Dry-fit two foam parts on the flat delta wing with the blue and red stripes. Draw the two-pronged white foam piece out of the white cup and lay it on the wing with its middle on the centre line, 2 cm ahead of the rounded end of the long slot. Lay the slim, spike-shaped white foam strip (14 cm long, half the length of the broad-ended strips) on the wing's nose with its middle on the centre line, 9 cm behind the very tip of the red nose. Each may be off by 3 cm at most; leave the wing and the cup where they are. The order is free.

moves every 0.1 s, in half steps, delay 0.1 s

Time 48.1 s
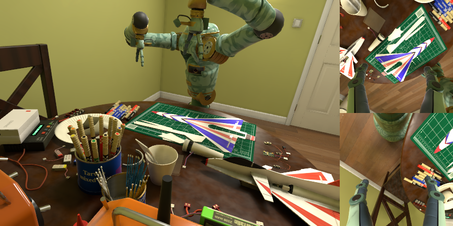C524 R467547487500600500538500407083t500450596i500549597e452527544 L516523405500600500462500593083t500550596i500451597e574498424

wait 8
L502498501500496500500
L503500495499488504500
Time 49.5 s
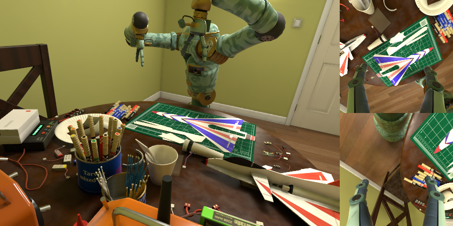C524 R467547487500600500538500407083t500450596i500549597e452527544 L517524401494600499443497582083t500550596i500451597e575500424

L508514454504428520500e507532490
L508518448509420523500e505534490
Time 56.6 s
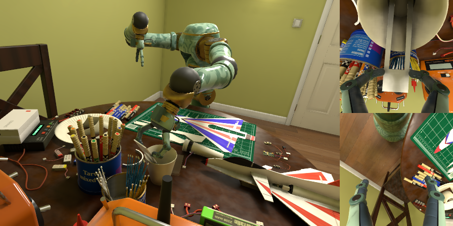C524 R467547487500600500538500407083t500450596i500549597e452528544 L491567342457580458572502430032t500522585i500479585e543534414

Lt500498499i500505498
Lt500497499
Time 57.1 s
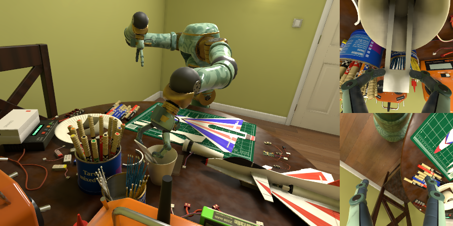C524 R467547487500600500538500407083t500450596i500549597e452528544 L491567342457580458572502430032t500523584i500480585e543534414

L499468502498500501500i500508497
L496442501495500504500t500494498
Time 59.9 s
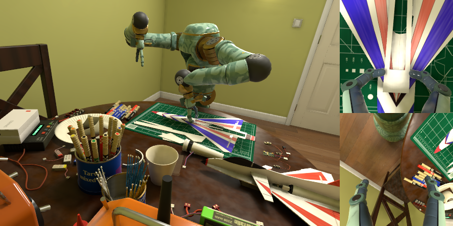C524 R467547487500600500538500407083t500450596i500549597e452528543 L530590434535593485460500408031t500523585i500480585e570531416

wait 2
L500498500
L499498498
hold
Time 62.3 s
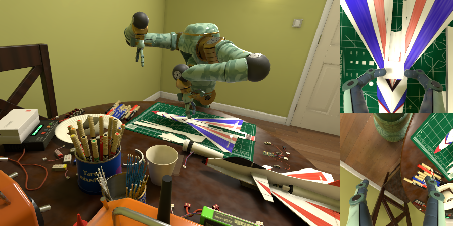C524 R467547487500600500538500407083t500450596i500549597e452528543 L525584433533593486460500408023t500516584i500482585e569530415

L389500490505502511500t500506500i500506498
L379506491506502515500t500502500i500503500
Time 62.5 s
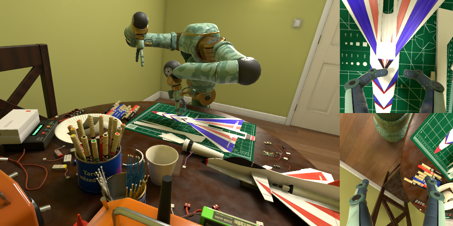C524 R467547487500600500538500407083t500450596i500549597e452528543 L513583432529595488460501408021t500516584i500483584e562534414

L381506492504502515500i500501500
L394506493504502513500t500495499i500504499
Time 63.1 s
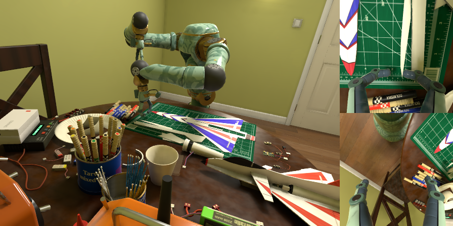C524 R467547487500600500538500407083t500450596i500549597e452528543 L483586430518598493458501409016t500514584i500487584e536541416

Lt500499501
hold
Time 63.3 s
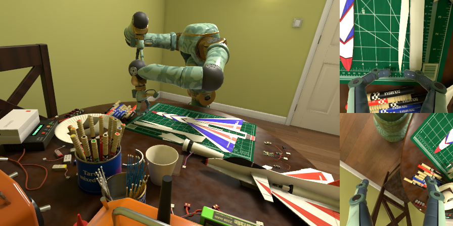C524 R467547487500600500538500407083t500450596i500549597e452528543 L480586429516598493459500409016t500514585i500487585e535542416

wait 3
L503500503
hold
hold
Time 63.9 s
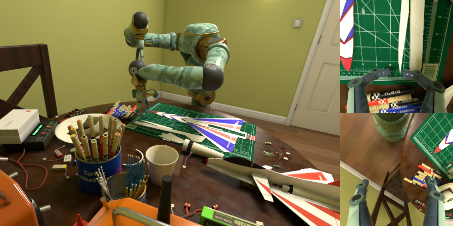C524 R467547487500600500538500407083t500450596i500549597e452528543 L480586429516598493459500409016t500514585i500487585e535542416

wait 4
L502504501
L506512500
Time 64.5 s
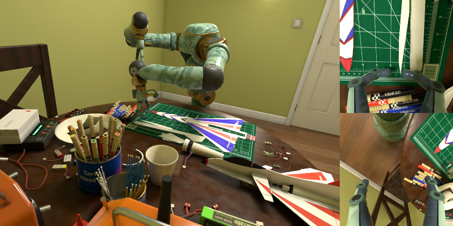C524 R467547487500600500538500407083t500450596i500549597e452528543 L481586429516598493459500409016t500514585i500487585e535542416

L506518498
L506522498
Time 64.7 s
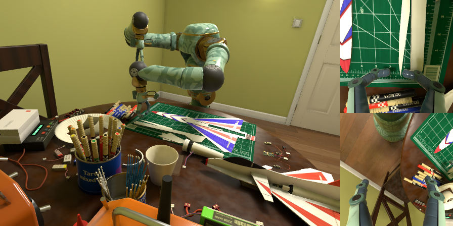C524 R467547487500600500538500407083t500450596i500549597e452528543 L481587429516598493459500409016t500514585i500487585e535542416

L504518501
L502512501
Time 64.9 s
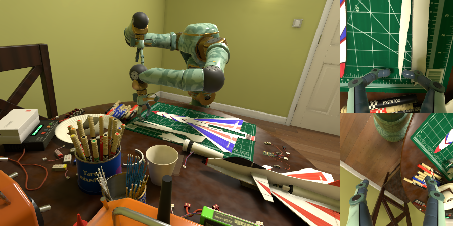C524 R467547487500600500538500407083t500450596i500549597e452528543 L482590429516598493459500409016t500514585i500487585e536543416

L501506504
L502502506498502501500
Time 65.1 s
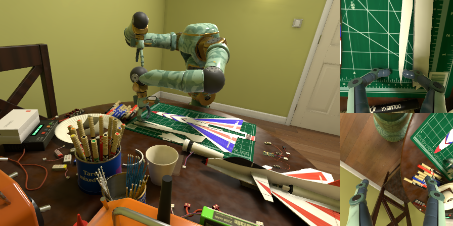C524 R467547487500600500538500407083t500450596i500549597e452528543 L482592429516598493459500409016t500514584i500487585e536543416

L505500511500506500500
L509500516500508500500t500501500
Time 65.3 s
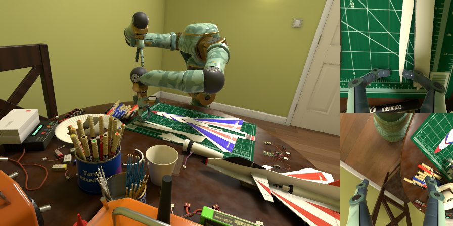C524 R467547487500600500538500407083t500450596i500549597e452528543 L482592429516598492458500409016t500514584i500487585e536544416

L509500518500510500500
L508500514500508500500
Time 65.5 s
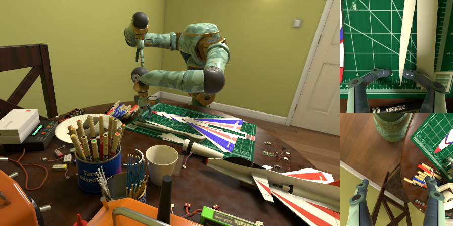C524 R467547487500600500538500407083t500450596i500549597e452528543 L483592431516598492455500410016t500514584i500487584e536544416

L509500508500506500500t500500501i500499501
L512498499i500498501
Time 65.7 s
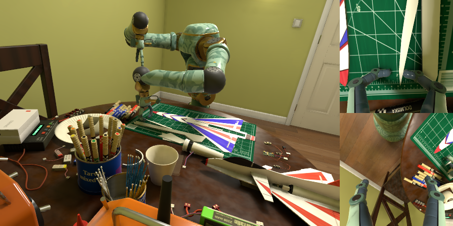C524 R467547487500600500538500407083t500450596i500549597e452528543 L483592432515598491452500412016t500515584i500487584e537544416

L520498490500504500500
L528498482500506500500t500500501
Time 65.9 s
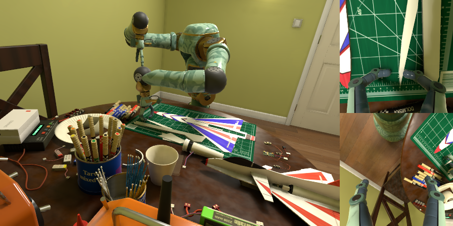C524 R467547487500600500538500407083t500450596i500549597e452528543 L484592432515598491451500413016t500514584i500487584e538543416

L535498477500508500500
L535500477500508500500
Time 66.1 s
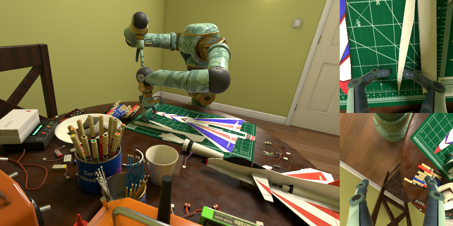C524 R467547487500600500538500407083t500450596i500549597e452528543 L487592429515598491449500414016t500514584i500486585e541542415

L526500482
L518498489500502500500i500499501
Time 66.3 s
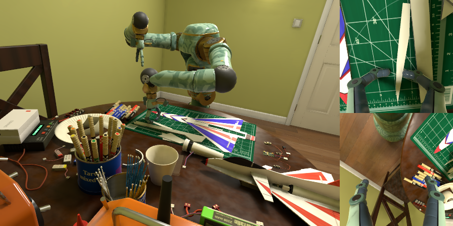C524 R467547487500600500538500407083t500450596i500549597e452528543 L490592427515598491447500415016t500514584i500486585e545541414

L510498497500502500500t500501501
hold
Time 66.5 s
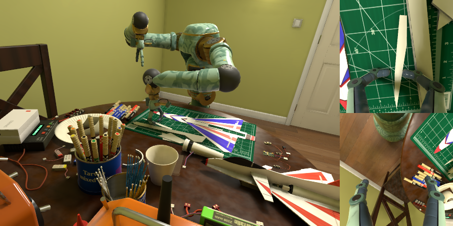C524 R467547487500600500538500407083t500450596i500549597e452528543 L493592425514598491446500416016t500514584i500486585e548540414

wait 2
Lt500495500i500505500
L502500501
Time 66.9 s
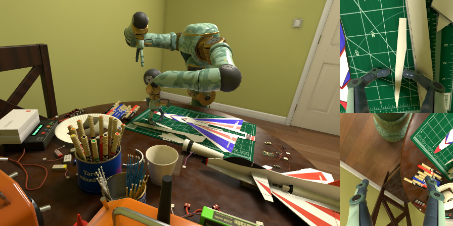C524 R467547487500600500538500407083t500450596i500549597e452528543 L493592425514599491445500416017t500514585i500486585e548540414

Li500505500
L501500502t500497500i500505500
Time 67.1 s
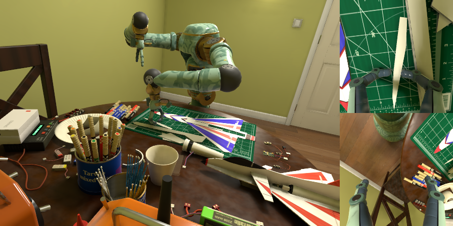C524 R467547487500600500538500407083t500450596i500549597e452528543 L493592425514599491445500416011t500510584i500489585e548540414

Li500505500
Lt500502499i500502499
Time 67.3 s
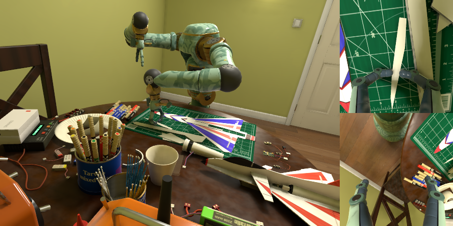C524 R467547487500600500538500407083t500450596i500549597e452528543 L493592425514598491445500416007t500509584i500490585e548540414

Lt500499498i500505497
Li500506496
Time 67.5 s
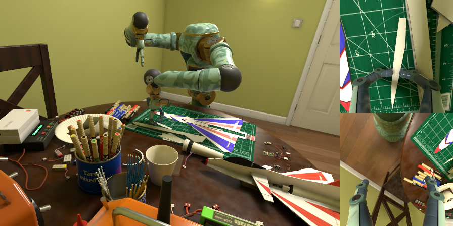C524 R467547487500600500538500407083t500450596i500549597e452528543 L493592425514599491445500416007t500509584i500491585e548540414

Lt500497498
Li500506498
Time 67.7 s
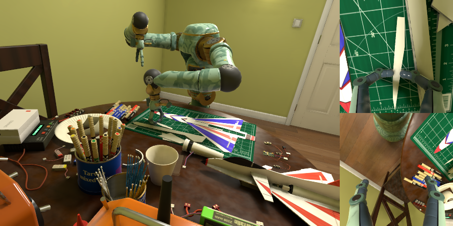C524 R467547487500600500538500407083t500450596i500549597e452528543 L493592425514599491445500416007t500510584i500492584e548540414

hold
Lt500497499i500505498
hold
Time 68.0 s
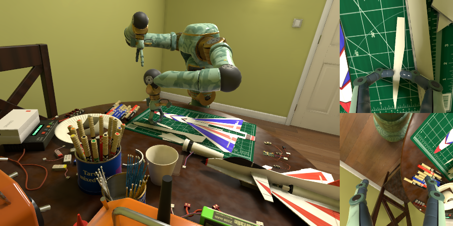C524 R467547487500600500538500407083t500450596i500549597e452528543 L493592425514599491445500416007t500510584i500492584e548540414

Li500506497
hold
L501498502
L501486502
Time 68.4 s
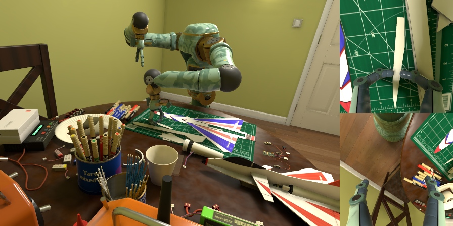C524 R467547487500600500538500407083t500450596i500549597e452528543 L493592425514599491445500416007t500510584i500492584e548540414

L504474505i500505498
L518470528500494500500t500498499i500503499
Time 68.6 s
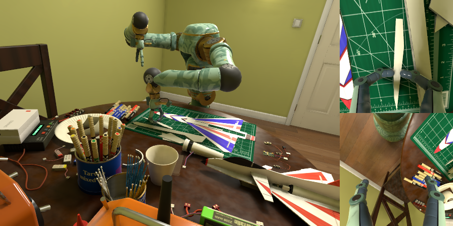C524 R467547487500600500538500407083t500450596i500549597e452528543 L493590425514599491445500416007t500510584i500493584e548540414

L532474555500486500500
L544484573500480500500
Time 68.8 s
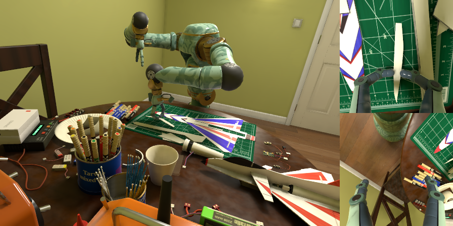C524 R467547487500600500538500407083t500450596i500549597e452528543 L496587429515599491448500414007t500510584i500492585e549539414

L548494580500480500500t500497498
L536508560500486500500
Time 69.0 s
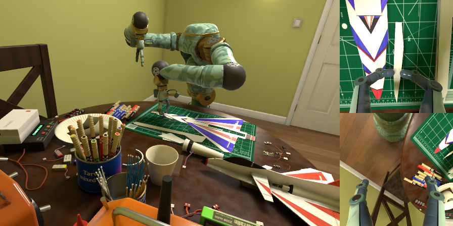C524 R467547487500600500538500407083t500450596i500549597e452528543 L501586437515599492455500411006t500510584i500492585e551539414

L523520535500492500500
L511524516
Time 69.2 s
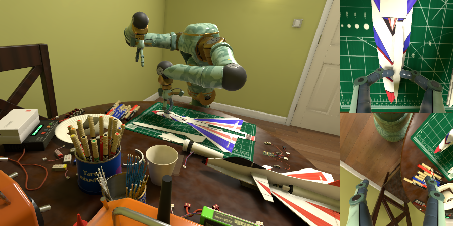C524 R467547487500600500538500407083t500450596i500549597e452528543 L504587443515599493459500409006t500510584i500492585e552539414

L504520505
L501510502
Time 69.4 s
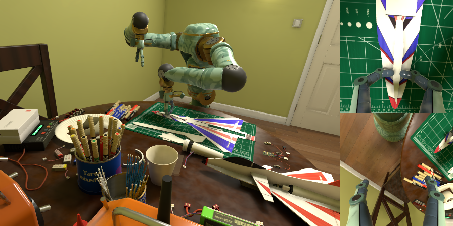C524 R467547487500600500538500407083t500450596i500549597e452528543 L505590444516599493460500408006t500510584i500492585e552540414

L501502502
hold
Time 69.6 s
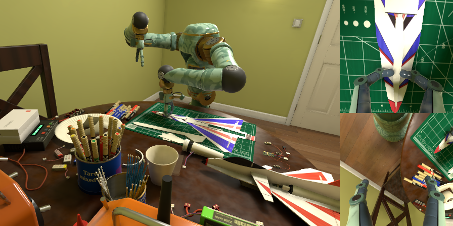C524 R467547487500600500538500407083t500450596i500549597e452528543 L505591444516599493460500408006t500510584i500492585e552541414

hold
hold
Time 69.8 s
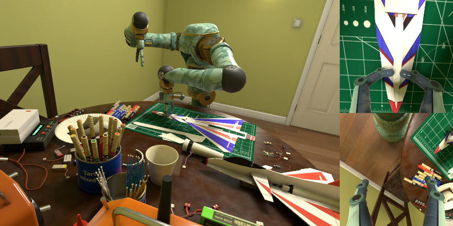C524 R467547487500600500538500407083t500450596i500549597e452528543 L505591444516599493460500408006t500510584i500492585e552541414

Lt500499500i500502499
Lt500501500i500501500
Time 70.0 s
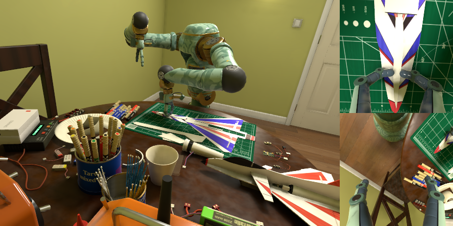C524 R467547487500600500538500407083t500450596i500549597e452528543 L505591444516599493460500408006t500510584i500492585e552541414

Lt500502500i500498500
Lt500504500i500495500
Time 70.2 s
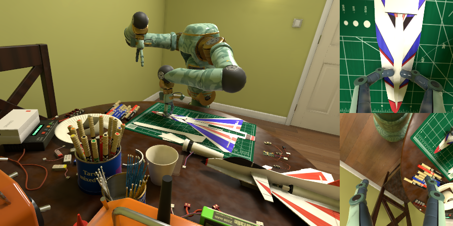C524 R467547487500600500538500407083t500450596i500549597e452528543 L505591444516599493460500408007t500510584i500492585e552541414

Lt500505500i500492500
Li500494500
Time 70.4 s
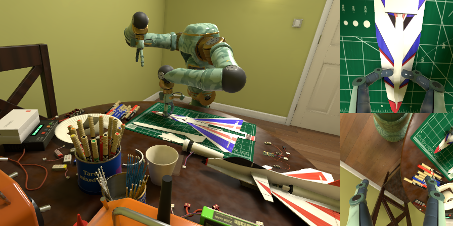C524 R467547487500600500538500407083t500450596i500549597e452528543 L505591444516599493460500408010t500512584i500491585e552541414

hold
hold
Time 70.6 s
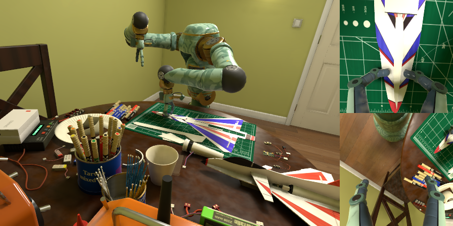C524 R467547487500600500538500407083t500450596i500549597e452528543 L505591444516599493460500408018t500515584i500486585e552541414

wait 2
L501492502
L501480502
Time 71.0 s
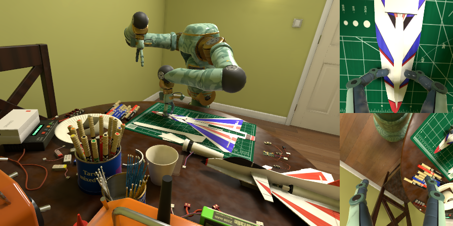C524 R467547487500600500538500407083t500450596i500549597e452528543 L505591444516599493460500408020t500516584i500485585e552541414

L497458505
L491434507
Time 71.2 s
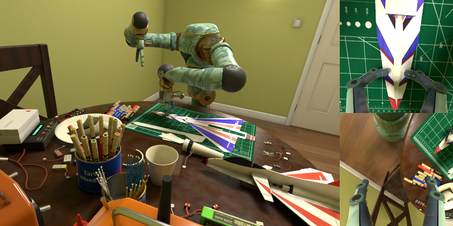C524 R467547487500600500538500407083t500450596i500549597e452528543 L505589444515599493460500408020t500516584i500485585e552540414

L484418509
L479414512e462480498
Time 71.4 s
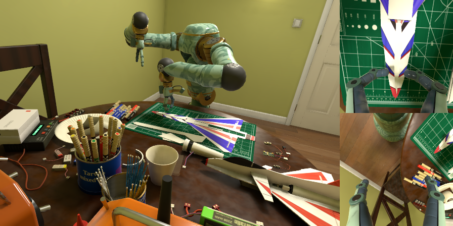C524 R467547487500600500538500407083t500450596i500549597e452528543 L504582444515599493460500408020t500516584i500485585e551539414

L479428512e459480501
L486452508e470484502
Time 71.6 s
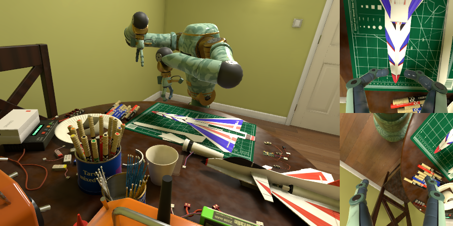C524 R467547487500600500538500407083t500450596i500549597e452528543 L502573445515599493460500408020t500516584i500485585e547536413

L493474506e484490501
Le492496500
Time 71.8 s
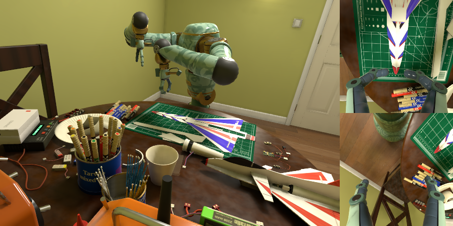C524 R467547487500600500538500407083t500450596i500549597e452527543 L500567446516599493460500408020t500516584i500485585e544534414

hold
hold
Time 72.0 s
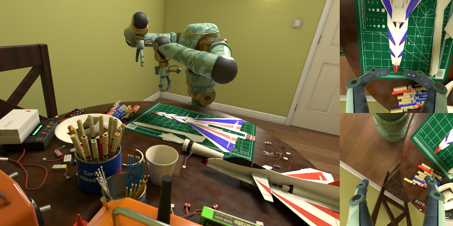C524 R467547487500600500538500407083t500450596i500549597e452528543 L499566446516599493460500408020t500516584i500485585e543534413

hold
hold
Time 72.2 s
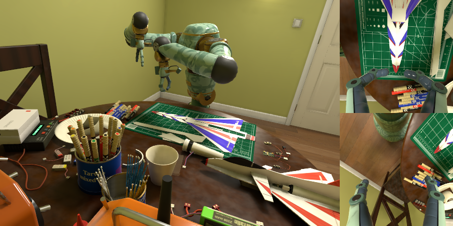C524 R467547487500600500538500407083t500450596i500549597e452528543 L499566446516599493460500408020t500516584i500485585e543534413

hold
hold
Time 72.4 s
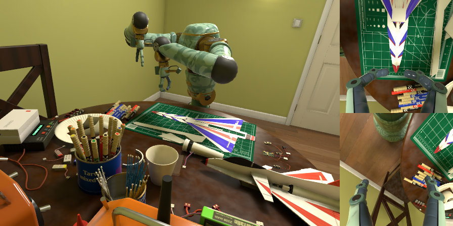C524 R467547487500600500538500407083t500450596i500549597e452528543 L499566446516599493460500408020t500516584i500485585e543534413

hold
hold
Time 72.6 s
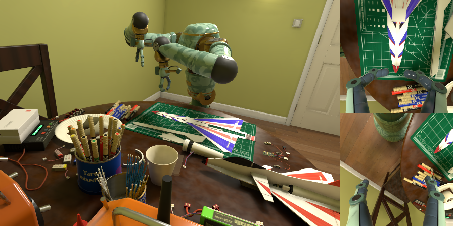C524 R467547487500600500538500407083t500450596i500549597e452528543 L499566446516599493460500408020t500516584i500485585e543534413

hold
hold
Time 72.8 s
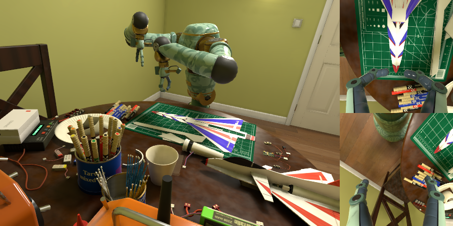C524 R467547487500600500538500407083t500450596i500549597e452528543 L499566446516599493460500408020t500516584i500485585e543534413

done
